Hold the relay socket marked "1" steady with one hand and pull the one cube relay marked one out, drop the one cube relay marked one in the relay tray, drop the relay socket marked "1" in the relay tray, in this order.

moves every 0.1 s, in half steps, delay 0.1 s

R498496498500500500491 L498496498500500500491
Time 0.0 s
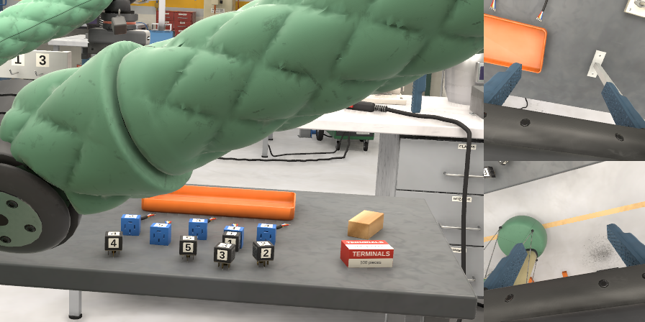C512 R541538523500600500600500491110e561484397 L438554643500600500400500509110e340549581

R490502505502500500500 L509500489498500500500e516494497
R479514519508500499481 L524506478494500500481e520482497
R465528536512502499500 L544514465492502501500e528468496
R455538549514502499491 L561518452490502501491e540456497
R446548558516502497500 L572522443486502501500e547450491
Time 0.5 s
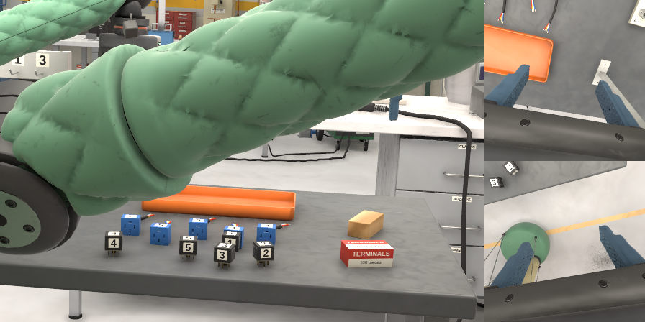C512 R534544530500600507600500490082e565488403 L448558636499600494400499510082e343543580

R439550564518502497491 L578524439486502501491e553448488
R435554566518500499500 L581528435486502501500e563452484
R437552566518500499500 L581524435486500499500e571466483
R442548560516502499490e540578589 L576520441488500499490e575486481
R450540551514502499500e533568578 L564518450490502499500e571490481
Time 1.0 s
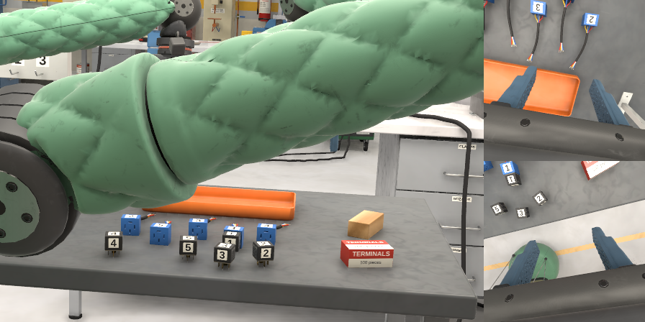C512 R519559548503598522599500489063e573499423 L469565621497598482401499511063e357532577

R457538545514500499500e506500565 L555518454492502499500e567498481
R455534545514500499491e474422562 L555516452492500499491e572514477
R446538550514502499500e453382573 L560520446490500499500e584524478
R444546556516502499500e444384592 L566528444488502501500e592530468
R448556563518500497500e457424605 L572536441488502501500e597534465
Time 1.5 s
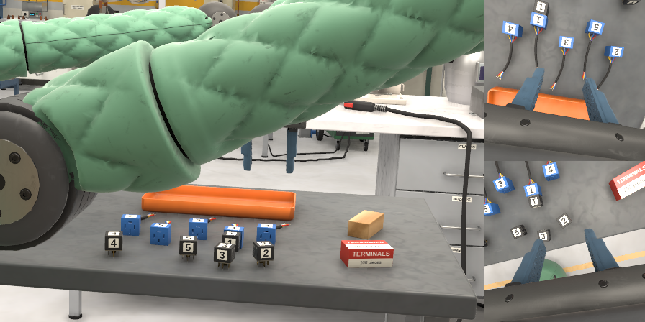C512 R506571562505594533599500487054e565479440 L486572607496596472401499512054e372534573

R454560561518500499500e479478605 L572540441488502501500e591534462
R462562554518500499500e500522592 L560548442488502501500
R475556542518500499500e505538577 L541548451488502501500
R484544529516502499500e506532557 L518540465490500499500
R491532517512502499500 L500532478492500499500
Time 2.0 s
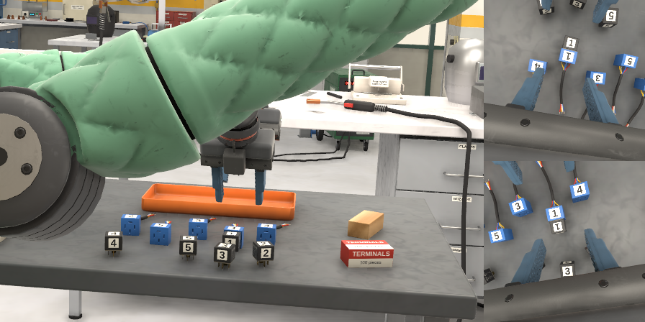C512 R498587576506588547599500486054e563480461 L501585594494592462401499514054e386543567

R496516506506500498500 L493516489
hold
hold
hold
hold
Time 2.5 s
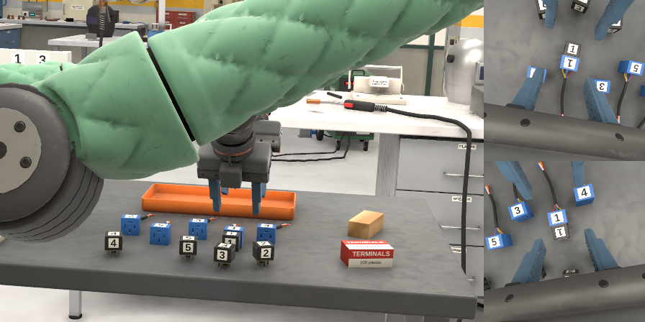C512 R498589577507587549599500486054e564482462 L500587593494592460401500514054e385545567

hold
R496496498 L494496498
R496494498 L494494498
R496494498 L494494498
hold
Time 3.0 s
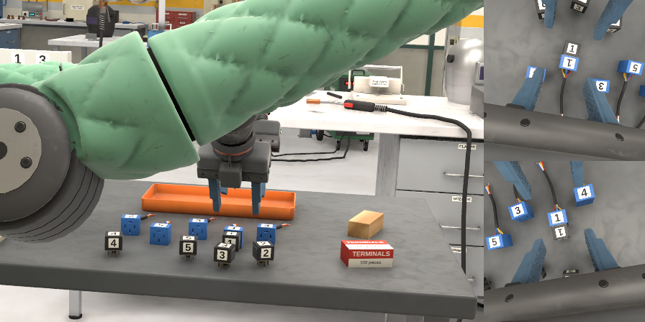C512 R498589577507587549599500486054e563482462 L500587593494592460401500514054e385545568

hold
hold
R492508497502500500487 L493508491498500500489
R488522499 L489520483
R488532503 L487532481
R489538507 L487536483
